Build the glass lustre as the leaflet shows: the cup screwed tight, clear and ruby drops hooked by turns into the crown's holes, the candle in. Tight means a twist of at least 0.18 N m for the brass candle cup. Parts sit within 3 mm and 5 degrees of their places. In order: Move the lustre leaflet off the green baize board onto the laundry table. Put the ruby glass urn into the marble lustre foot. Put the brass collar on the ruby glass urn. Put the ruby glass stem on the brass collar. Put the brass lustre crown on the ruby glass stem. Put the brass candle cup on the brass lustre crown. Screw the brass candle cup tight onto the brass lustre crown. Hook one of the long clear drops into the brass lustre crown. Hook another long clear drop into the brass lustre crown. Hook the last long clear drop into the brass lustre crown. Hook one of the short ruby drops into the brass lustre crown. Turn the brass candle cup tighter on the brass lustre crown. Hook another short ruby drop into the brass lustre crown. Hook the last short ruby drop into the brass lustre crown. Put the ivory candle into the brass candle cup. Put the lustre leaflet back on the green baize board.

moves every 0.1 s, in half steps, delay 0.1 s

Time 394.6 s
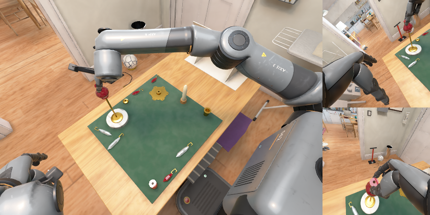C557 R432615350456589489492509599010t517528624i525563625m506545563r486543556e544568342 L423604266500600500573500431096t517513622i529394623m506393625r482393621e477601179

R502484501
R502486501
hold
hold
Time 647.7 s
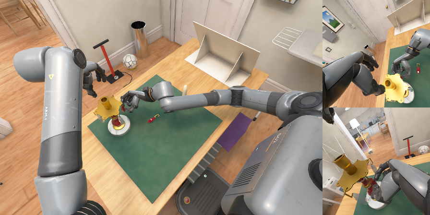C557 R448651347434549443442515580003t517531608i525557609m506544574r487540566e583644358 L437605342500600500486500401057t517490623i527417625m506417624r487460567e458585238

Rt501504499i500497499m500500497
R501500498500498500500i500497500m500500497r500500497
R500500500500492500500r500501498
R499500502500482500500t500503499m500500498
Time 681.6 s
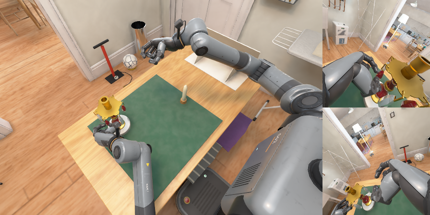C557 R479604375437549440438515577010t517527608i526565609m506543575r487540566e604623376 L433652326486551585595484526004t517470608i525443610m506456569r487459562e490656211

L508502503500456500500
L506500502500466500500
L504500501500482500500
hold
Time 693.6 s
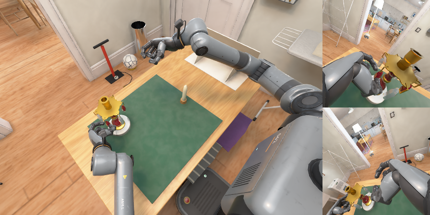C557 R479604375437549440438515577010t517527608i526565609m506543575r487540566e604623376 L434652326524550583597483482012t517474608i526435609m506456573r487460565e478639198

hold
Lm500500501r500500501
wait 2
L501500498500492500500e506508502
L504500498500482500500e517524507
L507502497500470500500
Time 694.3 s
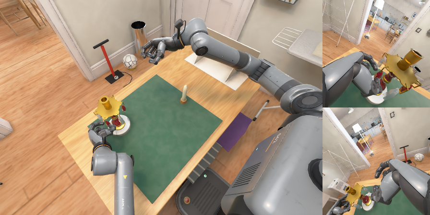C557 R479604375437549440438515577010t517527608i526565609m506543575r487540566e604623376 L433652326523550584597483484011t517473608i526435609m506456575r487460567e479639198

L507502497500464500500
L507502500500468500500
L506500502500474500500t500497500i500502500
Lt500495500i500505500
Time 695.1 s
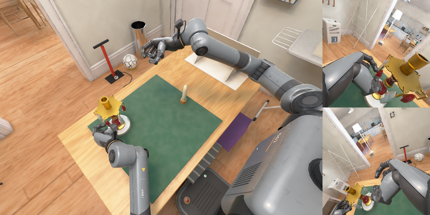C557 R479604375437549440438515577010t517527608i526565609m506543575r487540566e604623376 L434652326498550587598483512004t517468608i525440609m506456575r487460567e486651205

Lt500501499i500501499r500500499
Lt500500498m500500497r500500497
Lt501496499i500503499
Lm500500497r500500497
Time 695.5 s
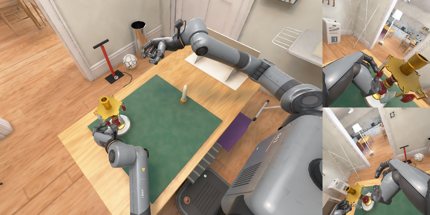C557 R479604375437549440438515577010t517527608i526565609m506543575r487540566e604623376 L434652326498550587598483512004t517470607i525442608m506456574r487460565e486651205

Lm500500497
L500500500500506500500t500497499r500499498
L497500500500514500500
L496500499500520500500e481474479
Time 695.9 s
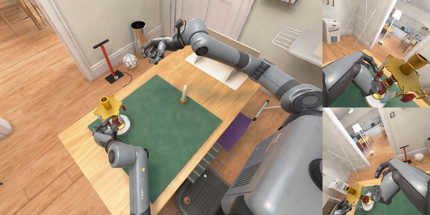C557 R479604375437549440438515577010t517527608i526565609m506543575r487540566e604623376 L434652326499550587598483510004t517469608i525442610m506456570r487459562e486651204

L496500499500518500500
L498500499500512500500
hold
hold
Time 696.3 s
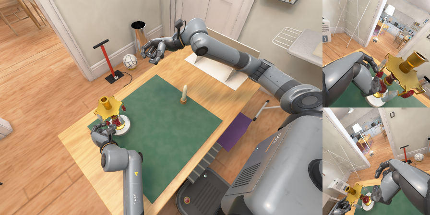C557 R479604375437549440438515577010t517527608i526565609m506543575r487540566e604623376 L434652326510550586599483498004t517469608i525443610m506456569r487459562e483646201

hold
hold
hold
L498500499i500502499
Lt500499500i500501500
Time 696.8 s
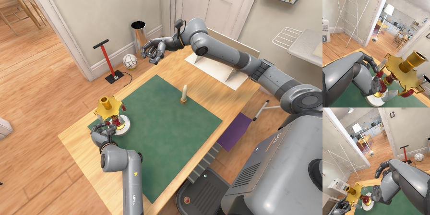C557 R479604375437549440438515577010t517527608i526565609m506543575r487540566e604623376 L434652326510550586599483498004t517469608i525443610m506456569r487459562e483646201

Lt500501500i500499500
Lt500502500i500498500
Lt500503500i500497500
Lt500504500i500494500m500500501r500500501
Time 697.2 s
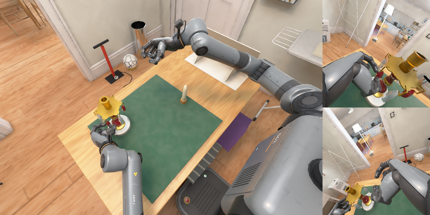C557 R479604375437549440438515577010t517527608i526565609m506543575r487540566e604623376 L434652326510550586599483498005t517470608i525441610m506456569r487459562e483646201

Li500494500m500500503r500501503
Lt500501499m500500504r500501504
Li500498499m500500504
Lr500500502
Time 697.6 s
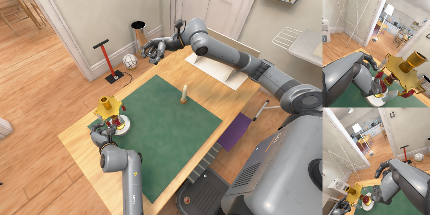C557 R479604375437549440438515577010t517527608i526565609m506543575r487540566e604623376 L434652326510550586599483498011t517473608i526435610m506456573r487460565e483646201

hold
Lr500500501
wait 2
L503500500499494502500
L503498500499488502500
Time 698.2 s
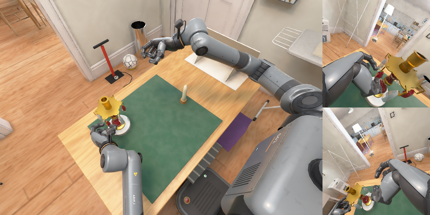C557 R479604375437549440438515577010t517527608i526565609m506543575r487540566e604623376 L434652326510550586599484499011t517473607i526435609m506456574r487460567e483646201

L504500501500486500500
L503500502500486500500
L502500501
hold
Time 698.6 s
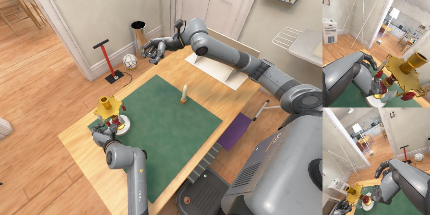C557 R479604375437549440438515577010t517527608i526565609m506543575r487540566e604623376 L434652326501550586598484508011t517473607i526435609m506456574r487460567e485650203

hold
Lt500495500i499505500
hold
hold
Li499505500
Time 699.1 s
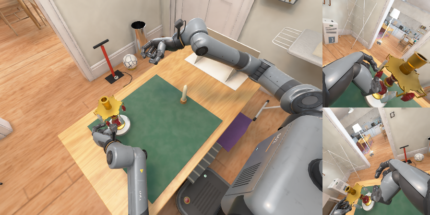C557 R479604375437549440438515577010t517527608i526565609m506543575r487540566e604623376 L434652326501550586598484508005t517469607i525439609m506456574r487460567e485650204

hold
Lt500501500i500502500
Lt501500499i500501499m500500499r500500499
Lm500500497r500500497
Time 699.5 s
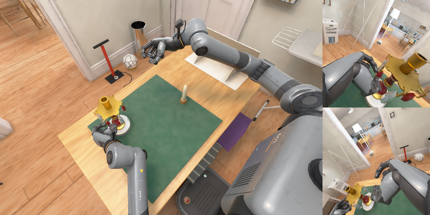C557 R479604375437549440438515577010t517527608i526565609m506543575r487540566e604623376 L434652326501550586598484508004t517469608i525442609m506456574r487460567e485650204

Lt501497499i500502499
Lm500500497r500500497
L500500500500502500500m500500497
L500500500500508500500t500497499r500499498
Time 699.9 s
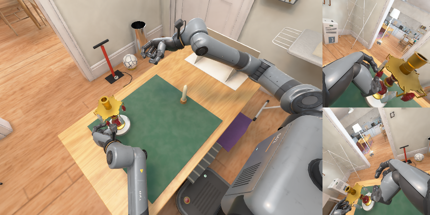C557 R479604375437549440438515577010t517527608i526565609m506543575r487540566e604623376 L434652326501550586598484508004t517469607i525442609m506456571r487460563e485650204

L497500500500512500500
L497500500500512500500
L498498499500510500500
hold
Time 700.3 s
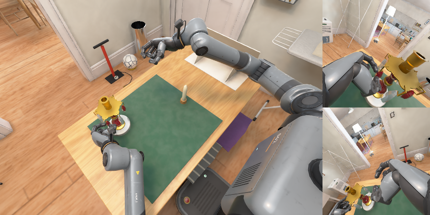C557 R479604375437549440438515577010t517527608i526565609m506543575r487540566e604623376 L434652326508550586599484500004t517469607i525442609m506456569r487459562e484648202

L500500500
hold
hold
hold
L500498500500508500500
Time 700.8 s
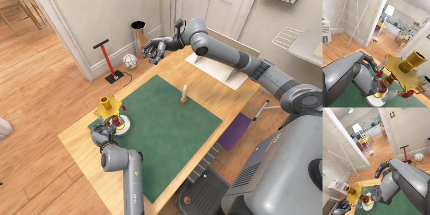C557 R479604375437549440438515577010t517527608i526565609m506543575r487540566e604623376 L434652326509550586599484499004t517469607i525442609m506456569r487459562e483647201

L497498500500516500500
L496498499500520500500e478464482
L497500498500520500500t500498499
L498500499t500499500i500501500
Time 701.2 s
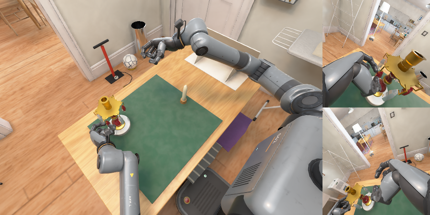C557 R479604375437549440438515577010t517527608i526565609m506543575r487540566e604623376 L434652326517550585598484490004t517469607i525442609m506456569r487459562e481642199

Lt500501500i500499500
Lt500502500i500498500
Lt500503500i500497500
Lt500504500i500494500m500500501r500500501
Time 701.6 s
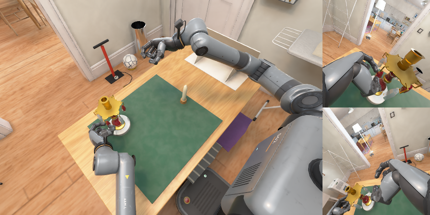C557 R479604375437549440438515577010t517527608i526565609m506543575r487540566e604623376 L434652326522551584597484485005t517470607i525441609m506456569r487459562e479640198

Lm500500503r500501503
Lt500501500m500500504r500501504
Lm500500504
Li500499500r500500502
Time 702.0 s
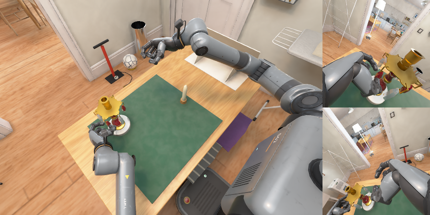C557 R479604375437549440438515577010t517527608i526565609m506543575r487540566e604623376 L434652326521551584598484485011t517473607i526436609m506456572r487460564e479640198

hold
Lm500500501r500500501
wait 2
Rt500499501i500502502m500500501
Rt500493508i501510510m500501512
Rt500482514i502525515m500510531
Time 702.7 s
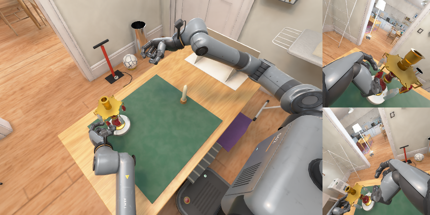C557 R479604375437549440438515577012t517527609i526566611m506543576r487540566e604623376 L434652326521551584598484485011t517473607i526435609m506456575r487460567e479640198

Rt500471513i503532511m500539545
Rt501472507i502526504m500560535
Rt501479500m500544517
Ri501506499m500525501
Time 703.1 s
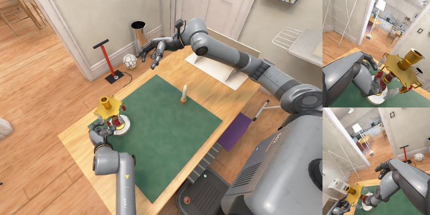C557 R479604375437549440438515577084t517495624i529602625m506590625r487540566e604623376 L434652326521551584598484485011t517473607i526435609m506456575r487460567e479640198

Rt500494499i500503499m500511499
hold
hold
hold
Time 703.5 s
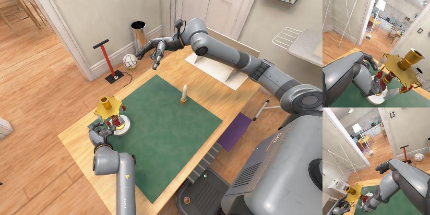C557 R479604375437549440438515577096t517487622i529605624m506607625r487540566e604623376 L434652326521551584598484485011t517473607i526435609m506456575r487460567e479640198

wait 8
R503502500501500498500t500503501i500499500m500499500 L500498497
R513510502505494493500t500512502i499494501m500494500 L498490486
R528520503512486487500t500517501i499490500m500488500 L491482471
R548534505525476479500t500514500i499491499m500488500 L479472458
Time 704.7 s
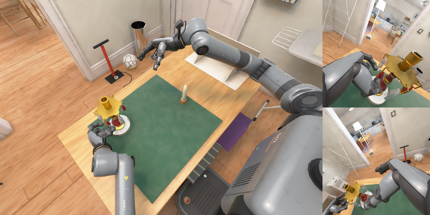C557 R481606376441553439436515575089t517495624i528598626m506603625r487540566e605622376 L433651324521551584598484485011t517473607i526435609m506456575r487460567e479639197

R565550505538468471500t500510500m500488500 L460460447
R580562505548460468500t499511500i499493499m500488500 L437448433500502500500e484418450
R590570505553454467500t499508500i499489500m500488500 L420440426e483400451
R594574503559452469500t500506500i499488500m500488500 L411436422e487394459
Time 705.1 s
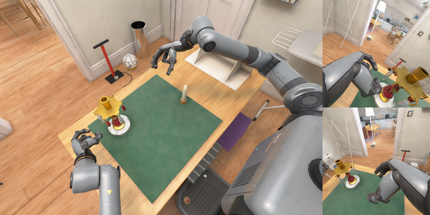C557 R497619377469580448422509561060t517510624i527587625m506587625r487540566e613617378 L422642311522550584597484484011t517473607i526435609m506456575r487460567e477628188

R595576501561452473500t500504500i500495500m500495500 L409434421
R589570502558456480500i500496500m500496500 L417438426
R579562500551462487500t500499500i500499500m500499500 L427446433
R557546499537472492500t500502500i500497500m500497500r500500499 L449462451
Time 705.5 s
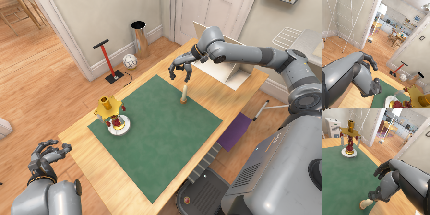C557 R517635379497599484406503535047t517515624i526578625m506578625r487540566e628612376 L404629295522550583597484484011t517473607i526435609m506456575r487460567e475607181

R537530500525480496500t500501500i500499500m500499500r500500501 L466476468
R517514500512490497500t500503500i500498500m500499500r500501500 L480490486500498500500
Rt500501500i500501500r500500501
R499500502500500500500i500501500 L500500500
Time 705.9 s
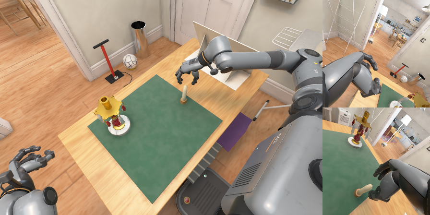C557 R524641379501600500403501524044t517516624i526577625m506577625r487541566e637609373 L397624289522550584597484484011t517473607i526435609m506456575r487460567e475604181

R500500500i500501500
Rm500501500
hold
hold
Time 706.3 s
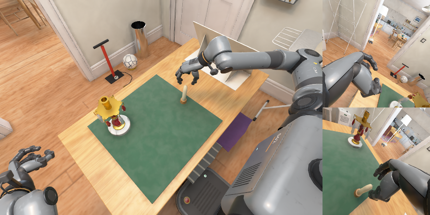C557 R524641379500600500403500524044t517517624i526577625m506577625r487540567e637609373 L397624289522550584597484485011t517473607i526435609m506456575r487460567e475604181

hold
R499514502
R498530503
R498538503500500503500
R499540502500498503500
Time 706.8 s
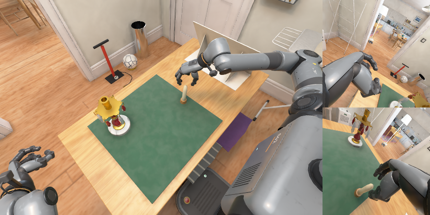C557 R524644379500600500403500524044t517517624i526577625m506577625r487540567e637611373 L397624289522550584597484485011t517473607i526435609m506456575r487460567e475604181

R500538500
R500534500
R500530500
R500526500
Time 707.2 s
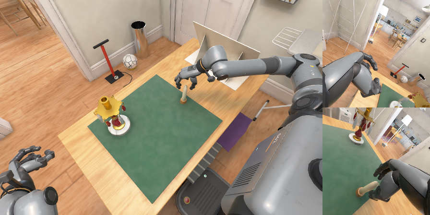C557 R524652380499600500403499523044t517517624i526577625m506577625r487540567e638614372 L397624289522550584597484485011t517473607i526435609m506456575r487460567e475604181

R501518498
hold
hold
Rt500503500i500497500m500497500
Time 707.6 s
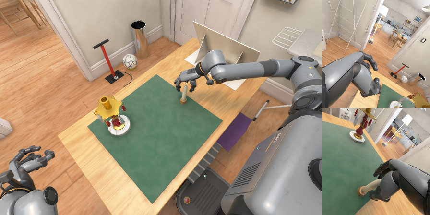C557 R524656380499600500403499523044t517517624i526577625m506577625r487540567e638616371 L397624289522550584597484485011t517473607i526435609m506456575r487460567e475604181

Rt500505500i500495500m500495500
Rm500495500
Rt500504500i500495500m500495500
Rt500504500i500495500m500495500
Rt500504500i500495500m500495500
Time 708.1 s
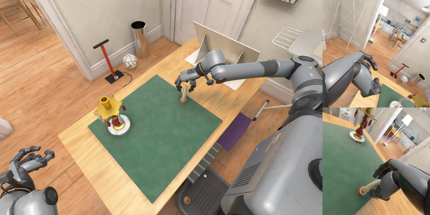C557 R523656380499600500403499523034t517521624i526572625m506572625r487540567e638616371 L397624289522550584597484485011t517473607i526435609m506456575r487460567e475604181

Rt500504500i500495500m500495500
Rt500504500i500495500m500495500
Rt500504500i500495500m500495500
Rt500504500i500495500m500495500
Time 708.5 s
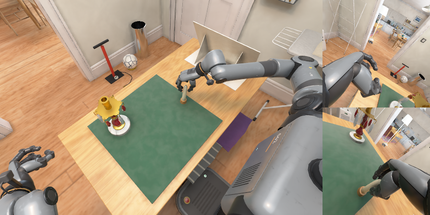C557 R523656380499600500403499523023t517526624i525566625m506565625r487540567e638616371 L397624289522550584597484485011t517473607i526435609m506456575r487460567e475604181

Rt500505500i500495500m500495500
Rt500502500i500495500m500495500
Rt500500499m500500499
Rt501508498i500497499m500497498r500500499
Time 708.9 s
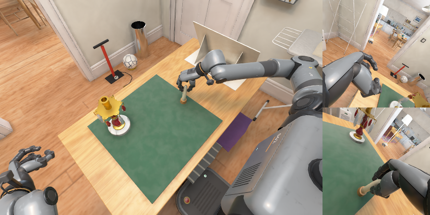C557 R523656380499600500403499523016t517528624i525561625m506561625r487540567e638616371 L397624289522550584597484485011t517473607i526435609m506456575r487460567e475604181

Rt501515496i500496498m500495497r500500497
hold
Rt501512497i500495498r500500497
Rr500500497
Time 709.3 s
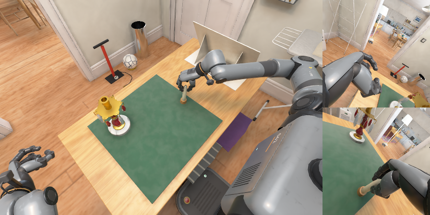C557 R524656380499600500403499523014t517530623i525560625m506561624r487540565e638616371 L397624289522550584597484485011t517473607i526435609m506456575r487460567e475604181

Rm500494498r500500497
Rr500500497
hold
R500496500t501513497i500494498r500500497
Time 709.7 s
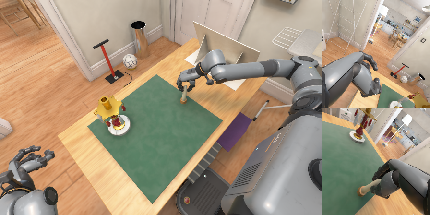C557 R524656380499600500403499523014t517530623i525560625m506561624r487540561e638616371 L397624289522550584597484485011t517473607i526435609m506456575r487460567e475604181

R500482500
R500466500t501513496m500493497r500501498e498478506
R493450495i499493498
R482436487t502513496r500501499
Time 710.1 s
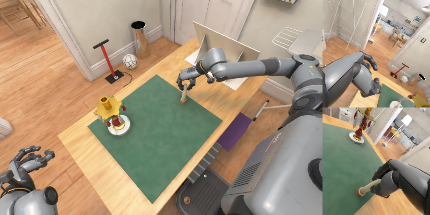C557 R523652380499600500403499523014t517530624i525560625m506561625r487541558e638614372 L397624289522550584597484485011t517473607i526435609m506456575r487460567e475604181

R454428467501502498500t502514496r500501499 L500500500
R428424449502502497500r500501499
R413420440
R408418439504500498500t501515495i499492497m500492497
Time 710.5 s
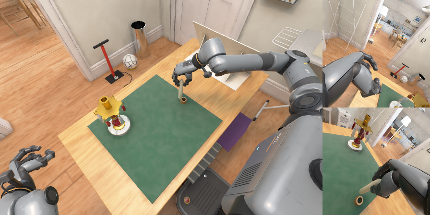C557 R515638373500600501403500524014t517530623i525560625m506561625r487542557e626613377 L397624289522550584597484485011t517473607i526435609m506456575r487460567e475604181

R411416439504502498500r500501500
R413414440
R412414444503500500500
R411412446504500498500
